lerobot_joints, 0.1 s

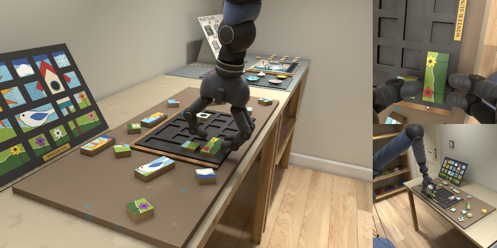R joints -8 125 -20 133 -47 -2 -21, 461 -604 856, 9 -14 -99, -89 43 -14, 38, tips 0 -31 158, 15 29 160, -15 30 160. Torso joints 591. Base. Camera 594 104 1190, -8 -92 -38, -100 8 3
{"j1.pos": -8.5, "j2.pos": 125.4, "j3.pos": -19.8, "j4.pos": 133.1, "j5.pos": -47.2, "j6.pos": -1.9, "j7.pos": -21.2, "grip.pos": 25, "thumb_x.pos": 0.0, "thumb_y.pos": -30.7, "thumb_z.pos": 158.4, "index_x.pos": 15.2, "index_y.pos": 29.5, "index_z.pos": 160.3, "middle_x.pos": -15.2, "middle_y.pos": 29.7, "middle_z.pos": 160.2, "t1.pos": 591.0, "forward.pos": 0.0, "left.pos": 0.0, "turn_left.pos": 0.0}

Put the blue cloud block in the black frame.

{"j1.pos": -12.7, "j2.pos": 126.2, "j3.pos": -13.6, "j4.pos": 133.3, "j5.pos": -47.3, "j6.pos": 2.3, "j7.pos": -28.9, "grip.pos": 25, "thumb_x.pos": 0.0, "thumb_y.pos": -30.0, "thumb_z.pos": 158.3, "index_x.pos": 15.2, "index_y.pos": 29.1, "index_z.pos": 160.2, "middle_x.pos": -15.2, "middle_y.pos": 29.5, "middle_z.pos": 160.1, "t1.pos": 591.0, "forward.pos": 0.0, "left.pos": 0.0, "turn_left.pos": 0.0}
